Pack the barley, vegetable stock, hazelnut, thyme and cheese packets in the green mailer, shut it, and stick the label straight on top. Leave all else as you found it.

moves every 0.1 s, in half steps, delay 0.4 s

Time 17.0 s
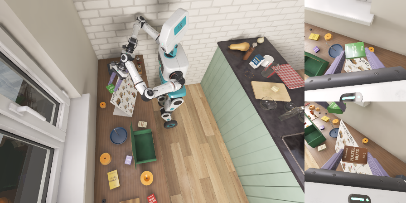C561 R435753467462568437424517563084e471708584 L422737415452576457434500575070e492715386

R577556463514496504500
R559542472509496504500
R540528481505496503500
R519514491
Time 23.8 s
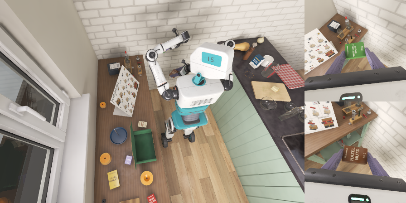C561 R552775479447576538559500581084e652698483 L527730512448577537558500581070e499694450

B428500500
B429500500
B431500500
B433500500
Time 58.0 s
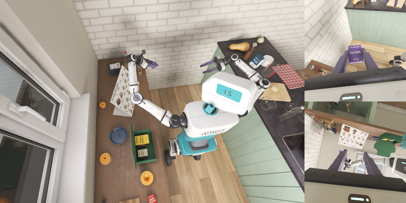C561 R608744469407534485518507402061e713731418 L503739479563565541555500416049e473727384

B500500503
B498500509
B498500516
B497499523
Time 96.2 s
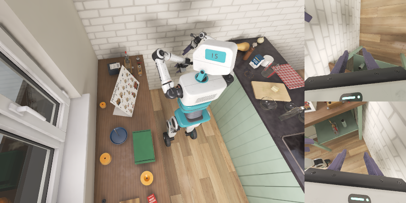C561 R590787570445584502532519593064e674733510 L567796518485587548526550418052e513702470

B523500476
L498500499 B515500485
R496498498 L496500498 B506500493
hold
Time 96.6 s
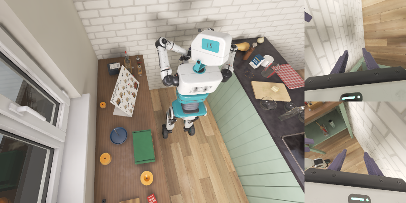C561 R611787590446584510545519587064e685733518 L580796542492587549514550415052e519702502

R499498497
hold
hold
hold
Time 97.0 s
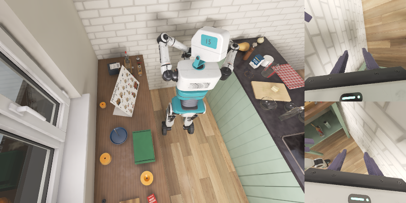C561 R618787596447584513550519584064e688733520 L585796550494587550509550414052e522702513

hold
L476502504502492501500
L447504511505484504500
L415502516508476506500
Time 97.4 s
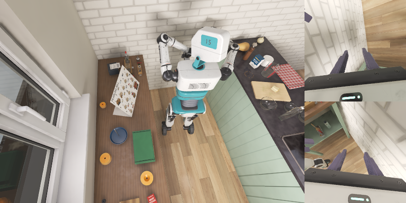C561 R618787595447584513550519585064e688733520 L585796549494586550509550414052e522702512

L391502520509468509500
L382504522511464510500e464494488
L379502523513462510500e468494488
L376500520512462512500e466500488
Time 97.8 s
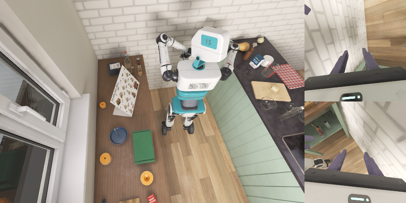C561 R618787595447584513550519585064e688733520 L579796550490586551514552416052e520702512

L377500518509462513500e459518494
L379498519509462513500e450538499
L377498518508460515500e447546500
L375496517508460515500e455542497
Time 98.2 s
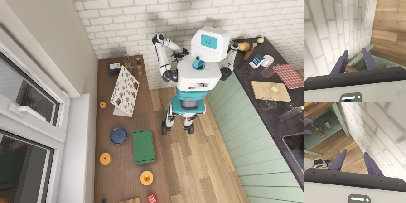C561 R618787595447584513550519585064e688733520 L554797555471580553531560426052e511701510

L376492515509460518500e462538496
L380490512509458519500e472530498
L380490512507458519500e485520500
L378490512507458519500e489516499
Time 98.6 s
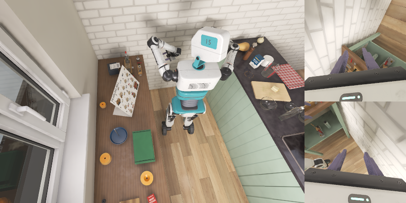C561 R618787595447584513550519585064e688733520 L526797560449572546545568443052e500708508

L380490511508460517500e493518501
L383490505508462517500
L381490500507462514500e478538499
L383494492508464512500e472538494
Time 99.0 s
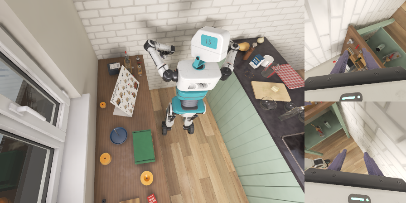C561 R618786595447584513550519585064e688733520 L498795563427562530550578462052e493715508

L382500483507468510500e474530490
L385500477507472508500e466532482
L387500472508474506500e464532479
L389502464507476503500e459530470
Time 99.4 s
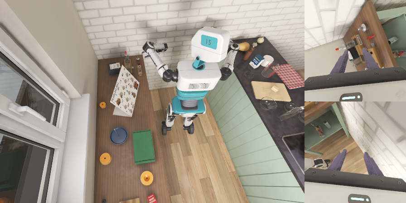C561 R618787595447584513550519585064e688733520 L472793565414551508549585482052e490720507

L394504457507478503500e458528463
L398508453506482501500
L408512455507486499500e462522463
L428514465504488500500e475522473
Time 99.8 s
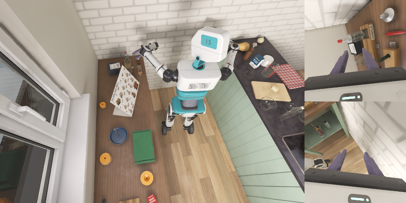C561 R618787595447584513550519585064e688733520 L445793560412546489546589499052e483727504

L452512475504492500500
L478506490
L495502497500500500500
L500500500
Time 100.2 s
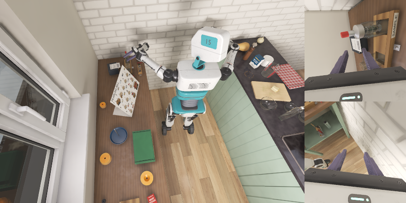C561 R618786595447584513550519585064e688733520 L422794550414547478546588510052e474733496

hold
L497504501
L489520499
L478540496
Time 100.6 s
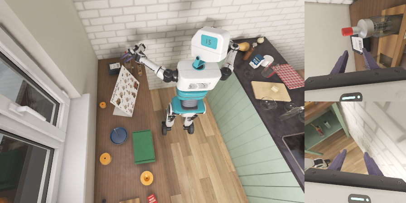C561 R618787595447584513550519585064e688733520 L416796547415547476545588513052e472735494

L466550493
Re500500500 L458548491500500500460e499538497
L457534489500500500460
L461518489502500501460
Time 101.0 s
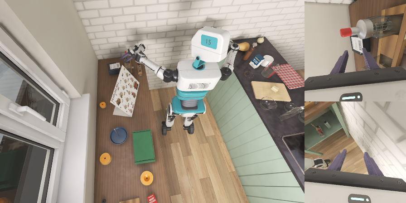C561 R618787595447584513550519585064e688733520 L415798547415547475545588513052e472736494

L478506494
L493500497500500500460
L498500499500502500473
L500500500
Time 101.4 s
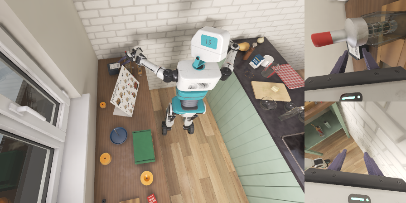C561 R618787595447584513550519585064e688733520 L406808544415547475545588513052e473743495

L500500500500500500500
hold
hold
hold
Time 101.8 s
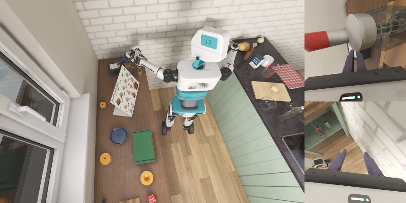C561 R618787595447584513550519585064e688733520 L403809544415547476545588513000e472744494

L506476501
L510450502
L515430505
L516418503
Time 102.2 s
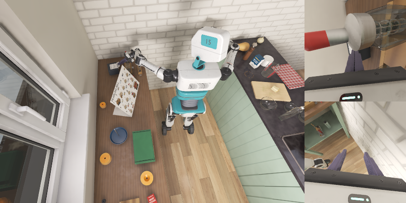C561 R618787595447584513550519585064e688733520 L403809544415547476545588513000e472744494

L520416505
L526416505498502499500
L541412510498510499500
L557410515500518500500
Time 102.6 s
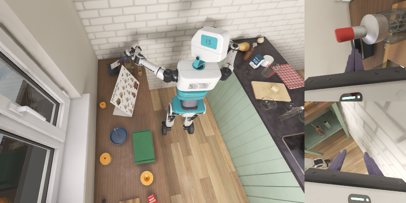C561 R618787595447584513550519585064e688733520 L404801544415547476545588513000e470739491

L569414519500522500500
L580420522498526499500
L594438526498532499500
L604456528500534500500e501474489
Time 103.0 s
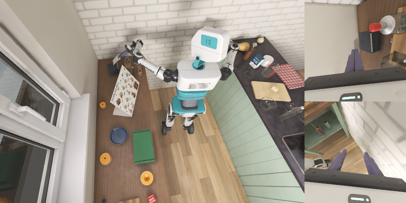C561 R618787595447584513550519585064e688733520 L412780546414547479546588511000e468730487

L612478530498536499500
L617494532498538499500
L619502533498540499500
L619504533499540497500
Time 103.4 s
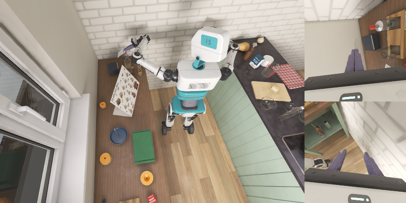C561 R618787595447584513550519585064e688733520 L430762551412548498548588501000e465724481

L622510532499538497500e518486524
L622518532499538497500e523486531
L620528531499538497500e522492532
L614538529499538497500e525498536
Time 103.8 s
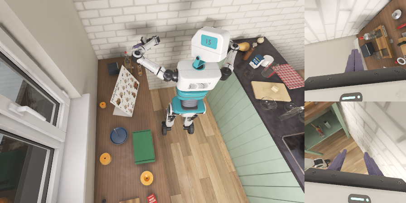C561 R618787595447584513550519585064e688733520 L455759557415548523546588487000e467720482

L607546525499536497500
L597552523499532497500
L573546518498524499500
L548532511500516500500
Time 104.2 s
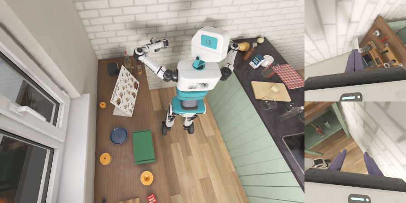C561 R618787595447584513550519585064e688733520 L482762564427549547541587473000e472718488

L524516505501508498500
hold
hold
L497500501
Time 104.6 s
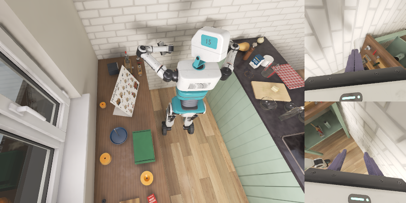C561 R618787595447584513550519585064e688733520 L503772568440550562534587464000e477720496

hold
hold
hold
L498500499
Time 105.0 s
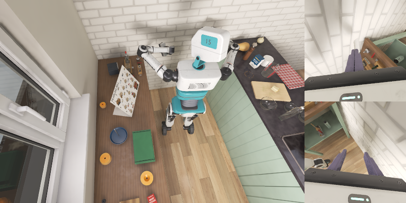C561 R618787595447584513550519585064e688733520 L506774569442550565533587463000e478721498

hold
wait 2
B498500501
B494500504
B488500508
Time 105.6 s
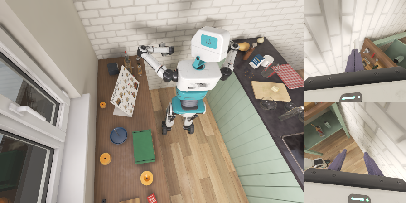C561 R618787595447584513550519585064e688733520 L506775569442550565534587463000e478721497

B481500511
B474500515
B468499519
B463499523
R498500499 L499498497 B458499526
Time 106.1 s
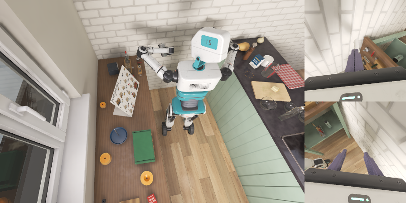C561 R616787593447584512549519585064e687733518 L504775566441550564534587463000e477721493

B453499529
B448498532
R501498498 B444498534
B440498536
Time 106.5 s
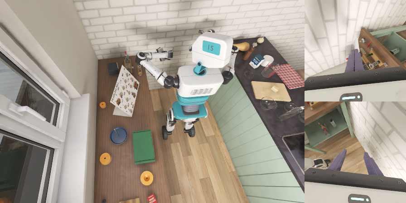C561 R608787580446584509544519588064e683733510 L498775546438550560536587465000e475721473

B437498538
B435498540
B432497542
B430497543
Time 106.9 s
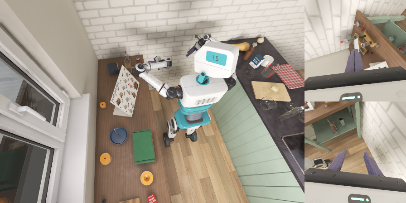C561 R596787558445584504535519592064e678733496 L490774514432550554539587469000e474721438

B430497543
B430497543
R499500502 B430497543
B430497543
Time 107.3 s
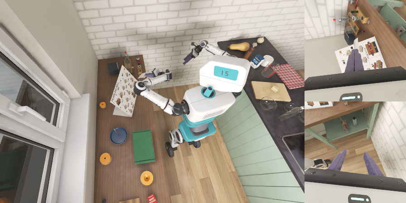C561 R584787529446584497523519595064e673733477 L484775471426550545543587474000e478721394

B431498542
B434498541
L500500500 B437498539
B439498537
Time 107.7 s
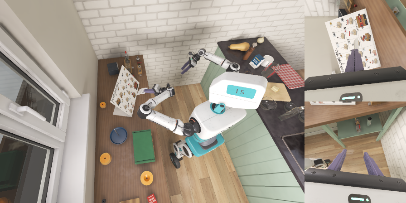C561 R575787495446584489510519598064e670733455 L484774424421550535546587480000e488721347

B442498535
B447498533
B452498530
B457499527
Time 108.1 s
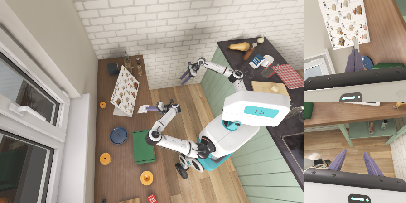C561 R570786462448584483498519598064e670733435 L489774380417550525548587486000e503721305

B461499523
B467500520
R502502501 B473500516
R501502503 L500502504 B479500513
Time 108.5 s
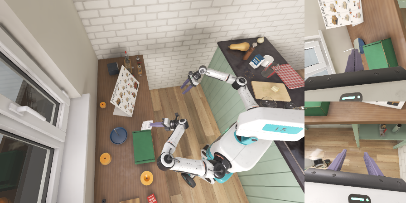C561 R570786438450584478489519598064e672733419 L497774349415550517549587491000e520721272

B486500509
B492500505
hold
hold
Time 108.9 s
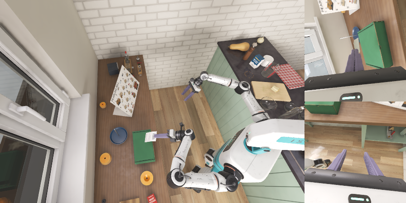C561 R572786419452584475481519596064e674733409 L505774325414550510550587494000e532721252

L478514501500492500500
L453528498500484500500
L430542498500476500500
L419548498500472500500
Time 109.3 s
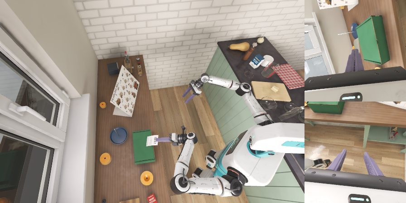C561 R573786414452584474480519596064e675733406 L508774319414550509550587495000e535721248

L432542499500478500500
L454530499500484500500
L477514498
hold
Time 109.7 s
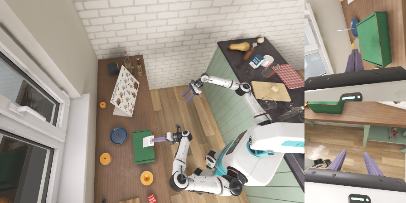C561 R572787415452584474480519596064e675733406 L500779319413550501550587499000e535724252

hold
hold
hold
hold
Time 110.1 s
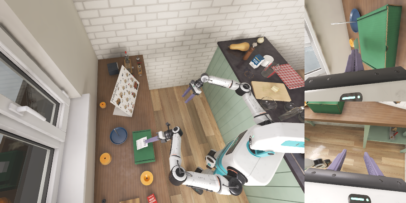C561 R572787415452584474480519596064e675733406 L487787319415550487550586507000e535728258

hold
L501500503
hold
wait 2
L499514497
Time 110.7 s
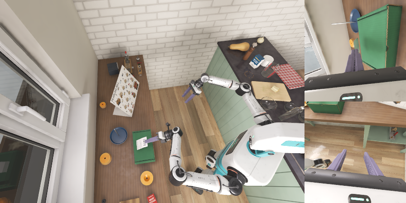C561 R572787415452584473480519596064e675733406 L487787319414550487550586507000e535728257

L499528497
L496534498
L500536500500502500500
L506534501
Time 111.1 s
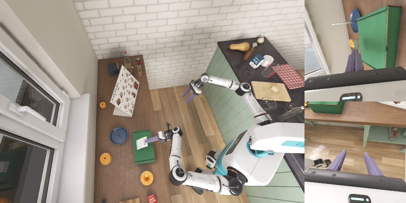C561 R572787415452584473480519596064e675733406 L487787319414550487550586507000e535728258

L513534501
L514532502
L514532502
L513530501
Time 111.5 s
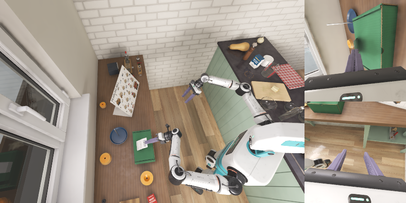C561 R572787415452584473480519596064e675733406 L487795319414550488550587507000e534731258

L509526500500500500513
L504516500
hold
hold
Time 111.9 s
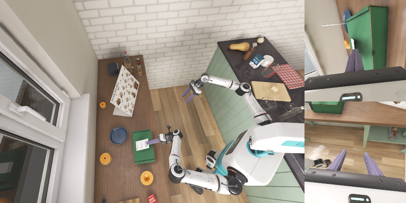C561 R572787415452584474480519596064e675733406 L490802319414550488550587507000e534735261

hold
hold
hold
hold
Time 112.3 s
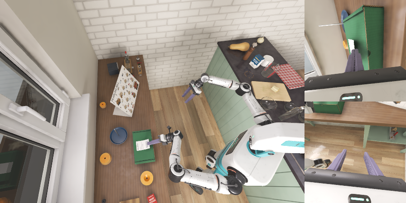C561 R572787415452584474480519596064e675733406 L491805319414550488550587507006e535737262

L517492501
L534484503e503486512
L537470506
L522464504501500498494
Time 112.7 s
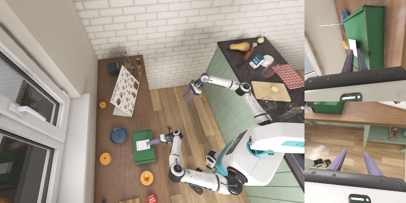C561 R572787415452584473480519596064e675733406 L491805319414550488550587507013e535737262

L486484496503500484500
L455510492505500469487
L455532492505500471500
L471542495502500481500
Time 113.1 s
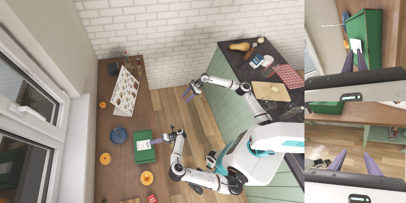C561 R573787415452584473480519596064e675733406 L497800320414550488550586507013e535734263

L486544498
L496538500
L500522500
L500506500
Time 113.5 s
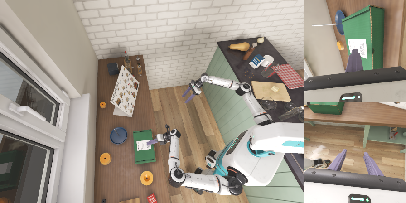C561 R572787415452584474480519596064e675733406 L490803319425565490565576509000e534733256

L496494500
L487482499
L463482494
L447492491
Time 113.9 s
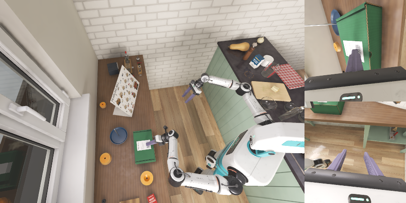C561 R573786415452584474480519596064e675733406 L489809319426566490566575509000e534736256

L460510495
L483524499
L496518500
L498504499
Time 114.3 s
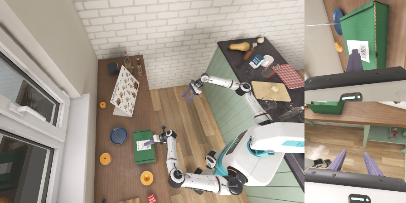C561 R573787415452584473480519596064e675733406 L483806318426567490566575509000e534735255

L496494500
L487482499
L465482495
L449492492
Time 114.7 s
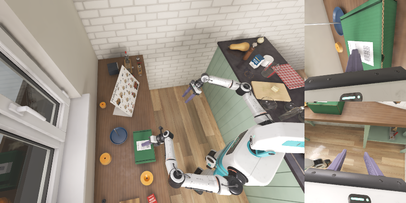C561 R573786415452584474480519596064e675733406 L479809317426566489566575509000e533736255

L459510494
L481522498
L496516500
L500506500
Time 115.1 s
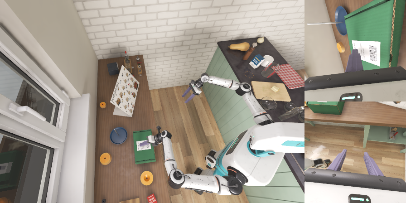C561 R573787415452584473480519596064e675733406 L474806317426567489566575509000e533735254

hold
hold
L500484500
L503458499501500498513
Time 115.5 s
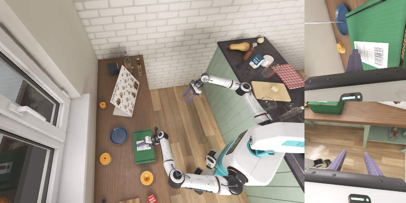C561 R573786415452584474480519596064e675733406 L470808316426566490566575509000e533737254

L511424494e502458477
L524404491500500500540
L538400485500500500540
L551404480498500499540
L563412474498498499540
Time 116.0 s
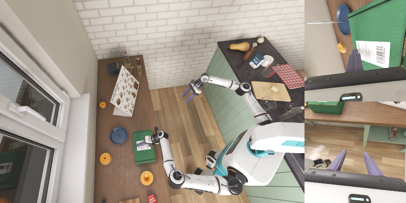C561 R572787415452584473480519596064e675733406 L470804316426567490566574509000e533735253

L573426470500498500536
L584456466
L588484463
L569502470
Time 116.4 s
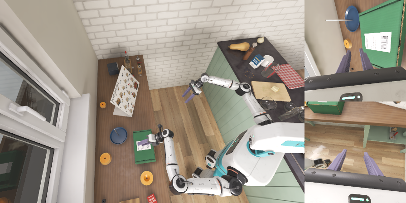C561 R572787415452584473480519596064e675733406 L478783313426567490566574509040e534725245

L546510482e503494495
L524510491
L508504497
hold
